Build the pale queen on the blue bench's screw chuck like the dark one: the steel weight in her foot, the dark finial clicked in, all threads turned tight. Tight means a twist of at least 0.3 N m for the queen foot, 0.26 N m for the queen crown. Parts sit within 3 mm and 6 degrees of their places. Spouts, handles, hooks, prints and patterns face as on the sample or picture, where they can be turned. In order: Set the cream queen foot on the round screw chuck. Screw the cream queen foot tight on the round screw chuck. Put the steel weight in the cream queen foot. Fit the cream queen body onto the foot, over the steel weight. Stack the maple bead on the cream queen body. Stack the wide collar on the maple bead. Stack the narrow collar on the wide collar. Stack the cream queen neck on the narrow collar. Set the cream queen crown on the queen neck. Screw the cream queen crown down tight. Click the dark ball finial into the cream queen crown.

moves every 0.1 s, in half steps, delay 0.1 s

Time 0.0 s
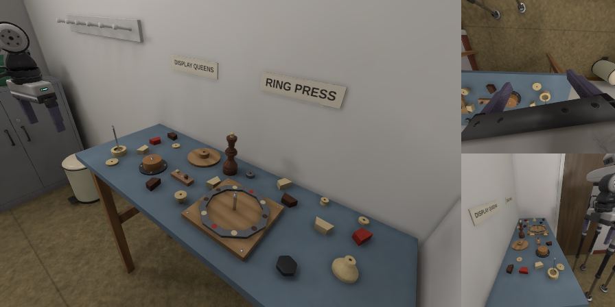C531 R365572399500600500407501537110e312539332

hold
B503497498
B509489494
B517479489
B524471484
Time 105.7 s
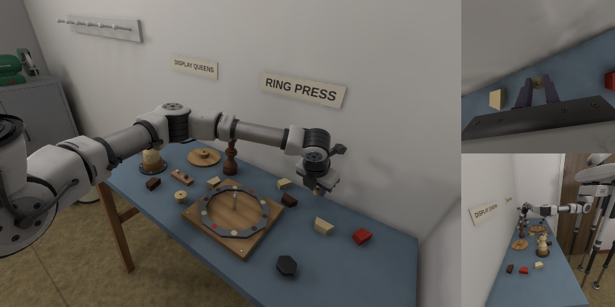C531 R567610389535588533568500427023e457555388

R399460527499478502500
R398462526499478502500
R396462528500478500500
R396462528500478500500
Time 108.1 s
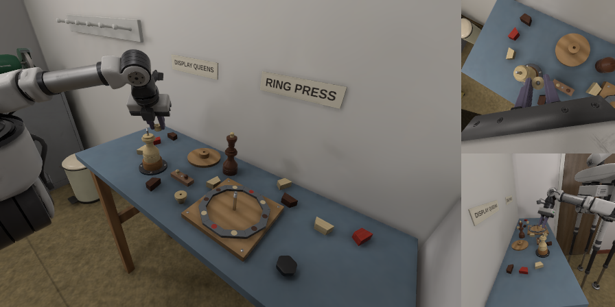C531 R436577419496588547600500509023e355543362

R464492510500492500500
R483496505
hold
hold
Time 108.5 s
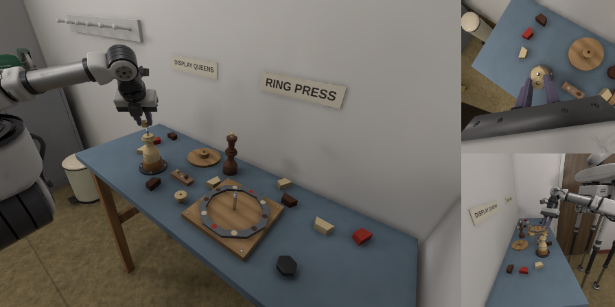C531 R429576421494588546599500514023e352544360

hold
hold
R500502500
hold
hold
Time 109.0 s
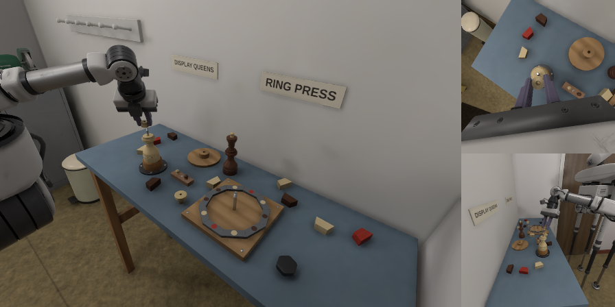C531 R429576421494588547599500514023e352544360

hold
R499500504
R500502510
R498504516
R498506519
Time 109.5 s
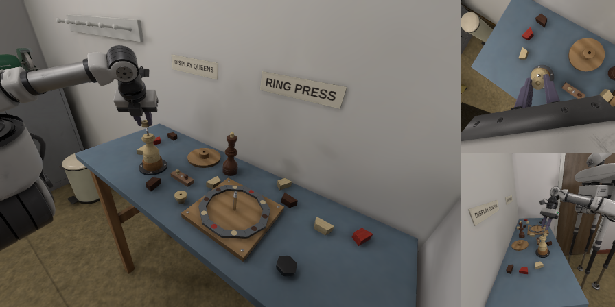C531 R429576423494588546599500513023e353544360

R498508516
R498508512
R498506509
R501504506
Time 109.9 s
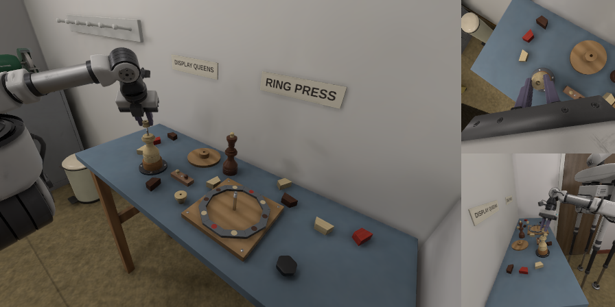C531 R428578426494588546599500514023e353545361

R500506503
R500506500
R498508499
R500510500
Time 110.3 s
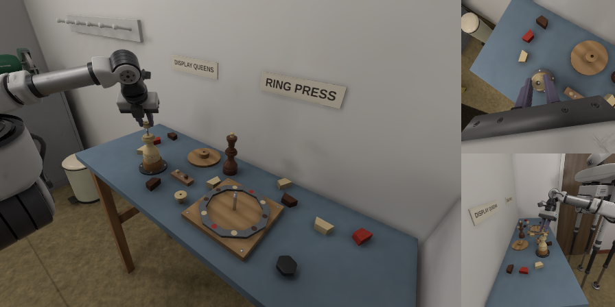C531 R428579426494588547599500513023e353545361

R500512500
R500516500
R500522500
R500526500
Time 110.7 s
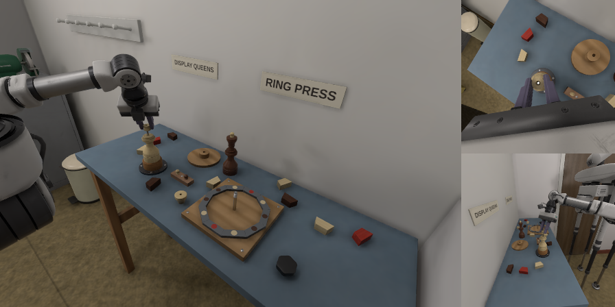C531 R428583426494588546599500513023e353547361

R500526500
R500524500
R500514500
hold
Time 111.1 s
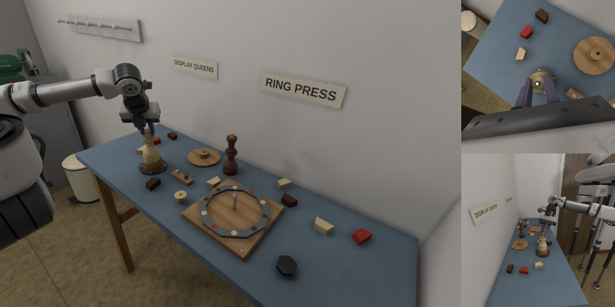C531 R428587426494588547599500513023e352549360

hold
R500504500499500502515
hold
hold
hold
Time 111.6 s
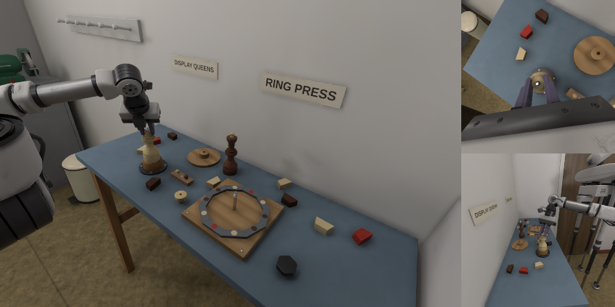C531 R428587426493588547599500513023e352549361

hold
hold
hold
hold
R502490497498498499500
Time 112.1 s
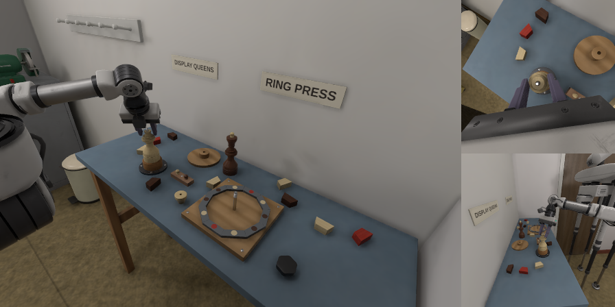C531 R428587426493588546599500513038e352549361

R506480492498496499503
R517476475494488498500
R529480457488480498507
R543496439484474498500e535454530
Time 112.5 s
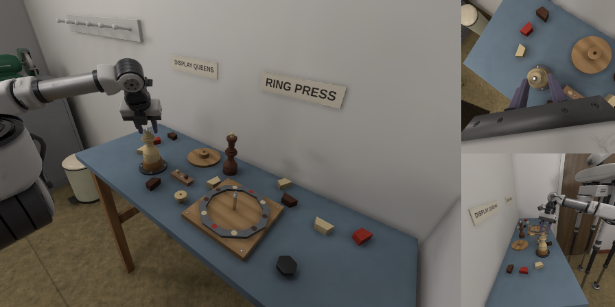C531 R432583421491590542598500522044e355546364

R553512430482470496503e540438529
R553524427482468494500e540456529
R551532429481470492500e538476530
R551542433480470489500e533496529
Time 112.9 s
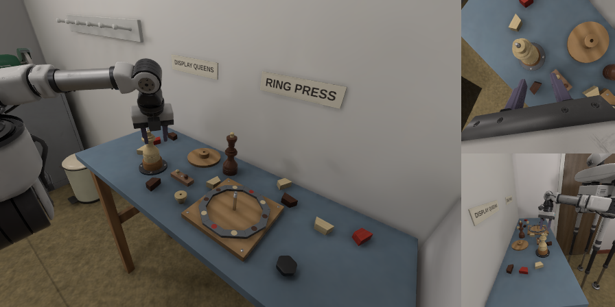C531 R443587406487595527591500542047e363537370

R549548434482468491504
R548552436483468489500
R547554438484468488500
R546556439483468486500
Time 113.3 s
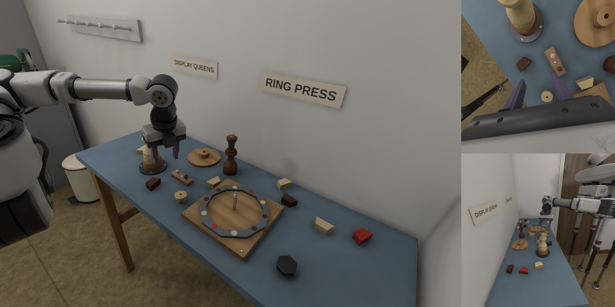C531 R453598393490599513578500562051e370541376

R546556442484470488500
R542552447487472487500
R536546455489476489503
R525532469492482491500
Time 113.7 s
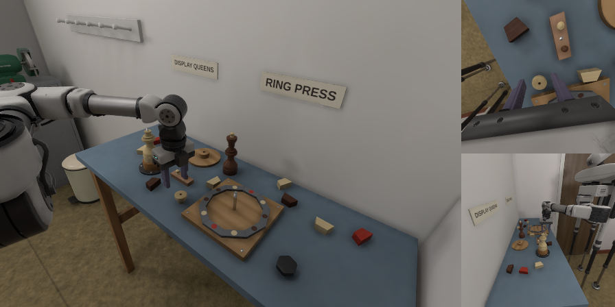C531 R462609382497600502564500577051e374549380

R515518481497490495500
R509506492498496496500
R502502497
hold
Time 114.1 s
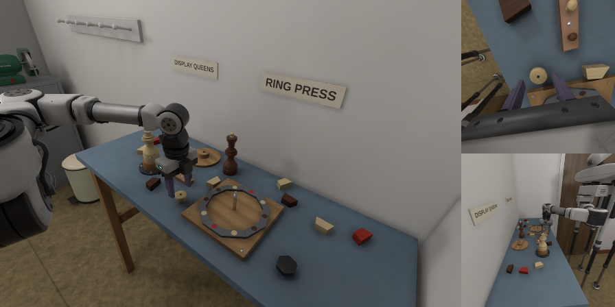C531 R464611379500600500560500580054e375551381

R499502502
hold
hold
hold
R500508500
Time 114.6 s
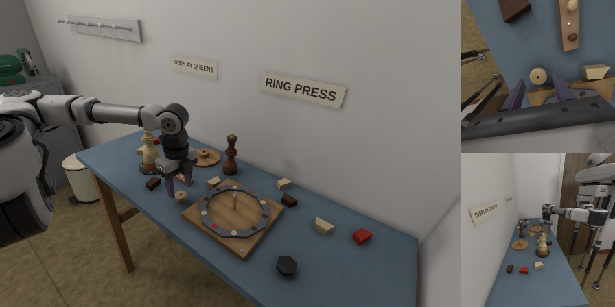C531 R464611380500600500561500580054e375551381

R502516501
R502526501
R500530503
R499528502
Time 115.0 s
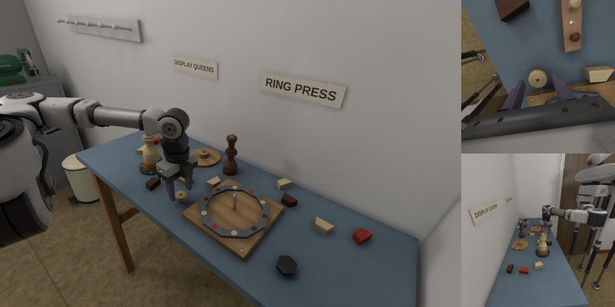C531 R464616380500600500561500580054e375554381

R500518500e500514500
R500510500e502512504
hold
hold
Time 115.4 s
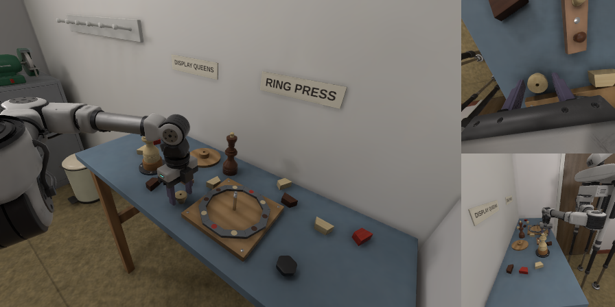C531 R464619380500600500561500580054e375556381

R500500500502500501460
R500500500502500501460
R500500500500500500460
hold
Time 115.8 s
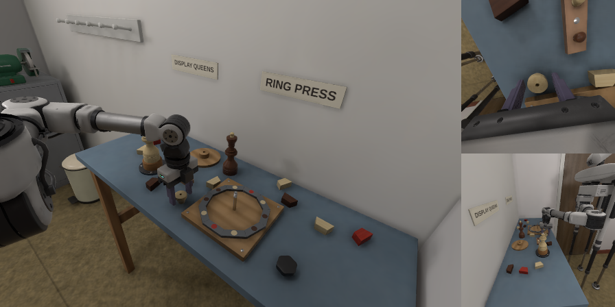C531 R464619380500600500561500580049e375556381

R500500500500500500460
R500500500500500500462
hold
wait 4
R500488500500498500500
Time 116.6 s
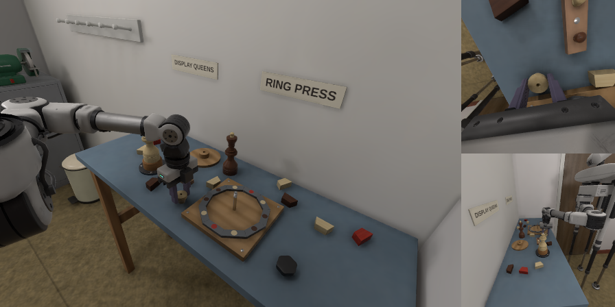C531 R464619380500600500561500580037e375556381

R498476503500496500500
R490456513500488500500
R481440524500480500500
R473430537500474500500
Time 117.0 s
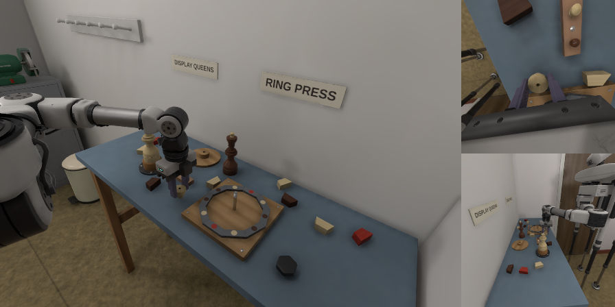C531 R462610383500600500554500584037e373551379

R467430545500468500500
R465432551500464500500
R463436553500462500500
R462440554500462500500e479478481
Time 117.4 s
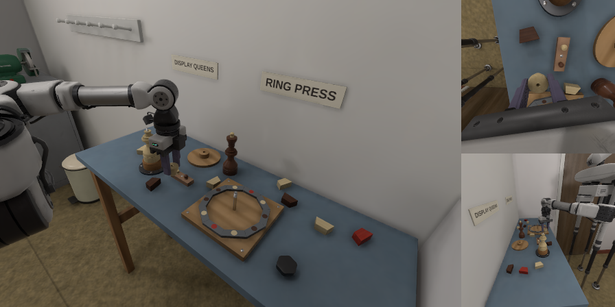C531 R455596393500600500531500595037e368544375

R459446555500464500500e482474481
R460450557500464500500e484446475
R457452561500464500500e485440473
R457456561500464500500e491458480
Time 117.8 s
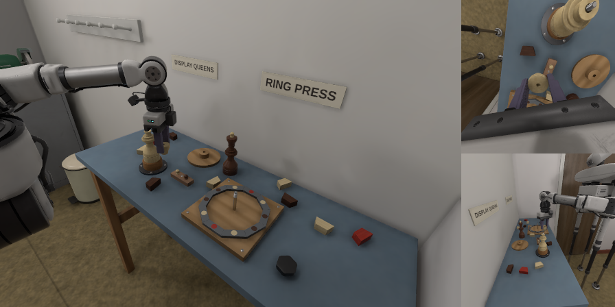C531 R446585404500600500505500600037e364535370

R456460562500464500500
R456464562502462501500
R456468562502464501500
R460472557500468500500
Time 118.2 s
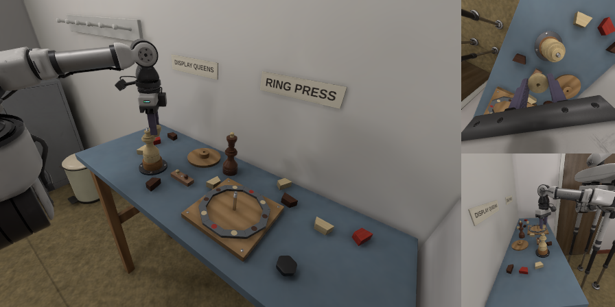C531 R437577417500600500479500598037e363530368

R466478550500472500500
R476484534502480501500
R485488522502488501500
R493494509
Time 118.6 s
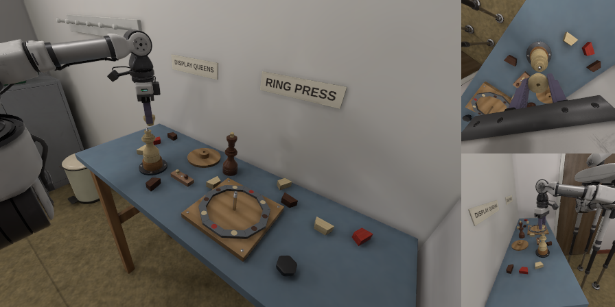C531 R431574425500600500464500593037e364527367

R498498503500498500500
R500502500
hold
hold
R500502500
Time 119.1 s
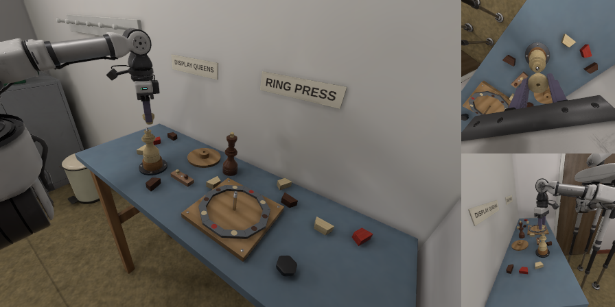C531 R431573426500600500463500593037e364527367

hold
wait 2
R498500499
R494502498
R491504495
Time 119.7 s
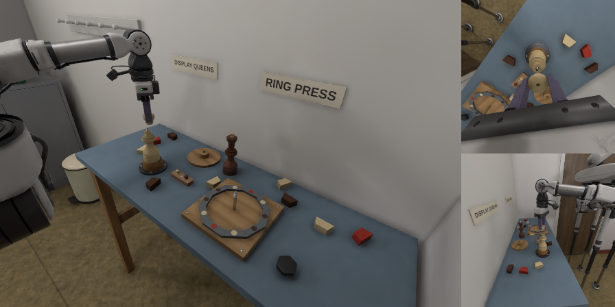C531 R430574425500600500463500593037e364528367

R490506497
R491508498
R494508498
R497506498
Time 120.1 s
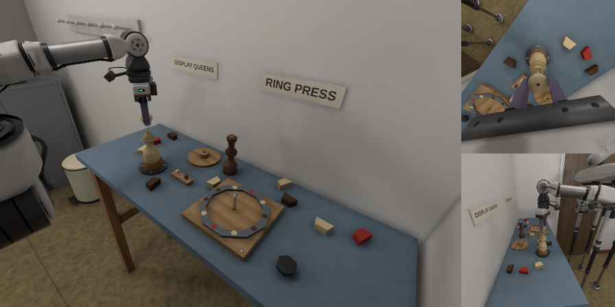C531 R429575425500600500463500593037e362528366

R497506498
R497506500
R499506502
R500506500
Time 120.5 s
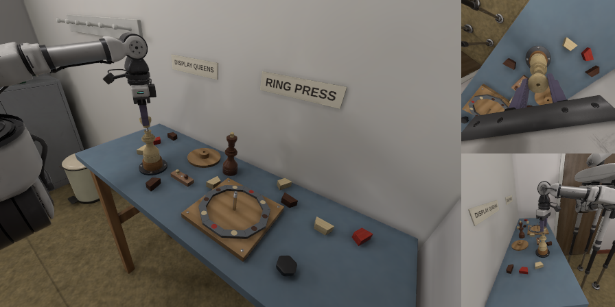C531 R428576425500600500463500593037e362529366

R501508498
R500510500
R500510500
R500508500
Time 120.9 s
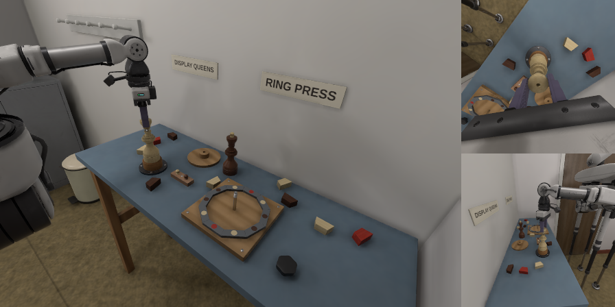C531 R428578424500600500463500593037e361530366

R500508500
hold
hold
R500502500500546500500
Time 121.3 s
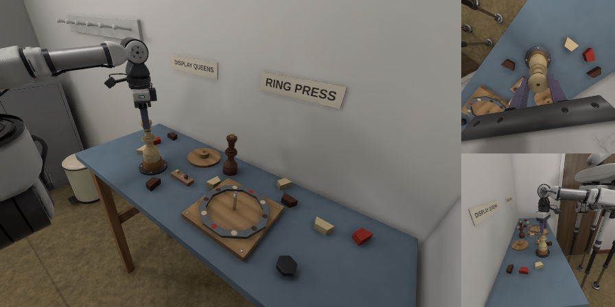C531 R428579425500600500463500593037e361530366

R500502500500594500500e500530510
R500502500499614502500
R500502500499616502500
R500502500499618502500e500508503
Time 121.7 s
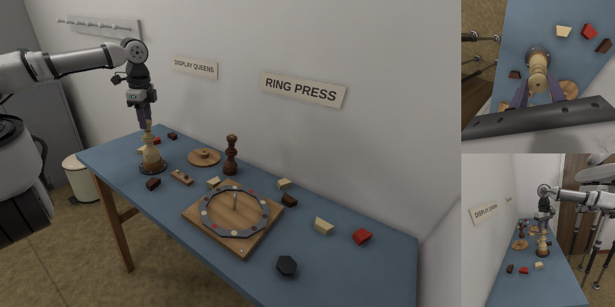C531 R428579425500600500524500597037e361535367

R500502500499618502500e500492497
R500502500499616502500
R500502500499616502500
R501502498499616502500e503498502
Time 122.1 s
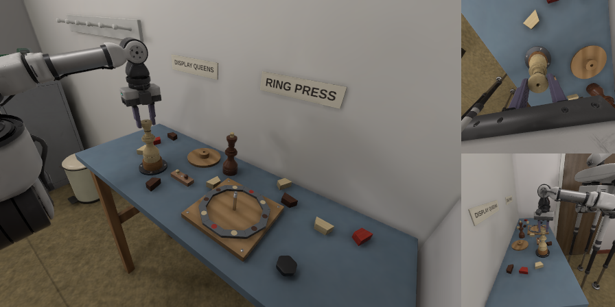C531 R428579425501600500588499547037e361536368

R501502498500616503500e501490498
R500502497500616503500
R498502499500616503500e502508504
R498502499500616503500e501490498
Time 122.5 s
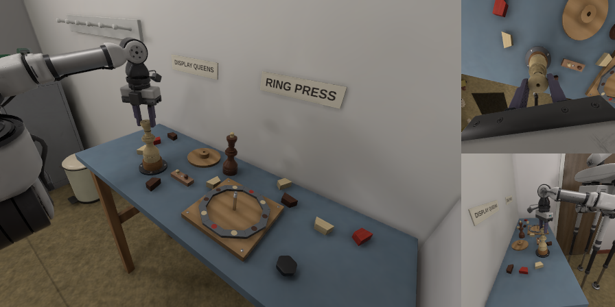C531 R428579425501600500594499466037e361536368

R498502499500616503500
R498502499500616503500
R498502499502616504500e502500501
R498502499502616504500e499484494
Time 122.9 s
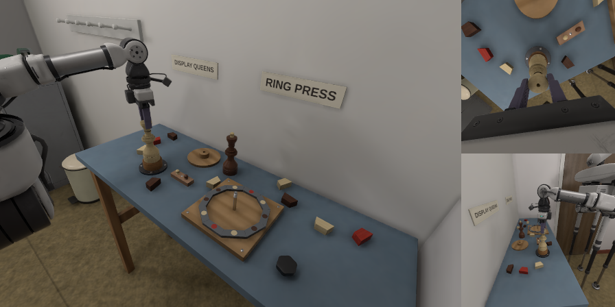C531 R429579425501600499538499407037e361536368

R498502499503616502500
R498502499502616501500
R498502499502616501500e498492496
R498502499502616501500
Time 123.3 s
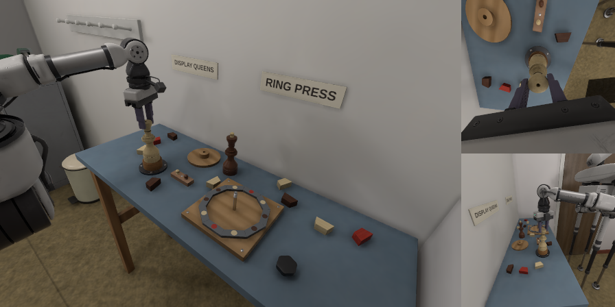C531 R429579425501600499457499410037e361535368

R498502499502616501500
R497502500503618500500e497510500
R498502499503618500500e498486493
R500502500500616500500
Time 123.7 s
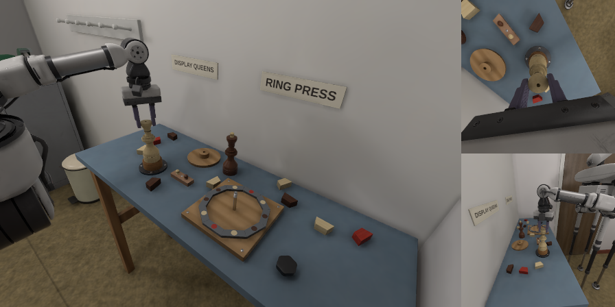C531 R428579424500600499404500472037e361535368

R499502502500616500500
R499502502500616500500
R500502500500608500500
R500502500500570500500
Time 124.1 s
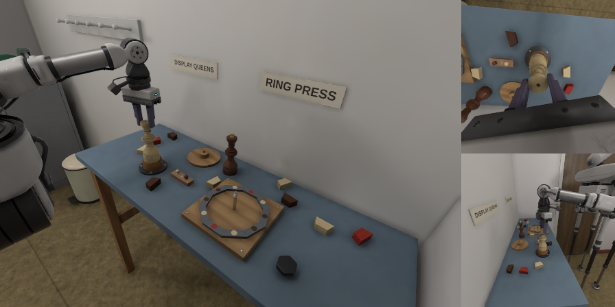C531 R428579425500600500414500552037e361538368

hold
hold
R500502500500500500500
hold
R500502500500500500512
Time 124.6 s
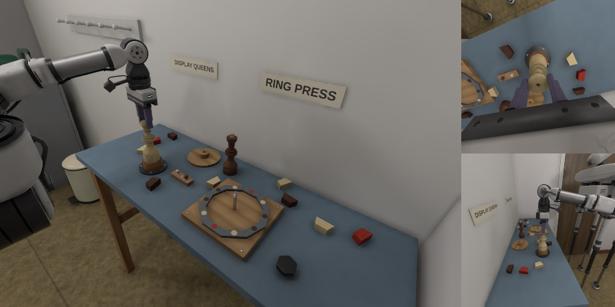C531 R428579425500600500427500569037e361539368

hold
hold
hold
R500500500500492500500
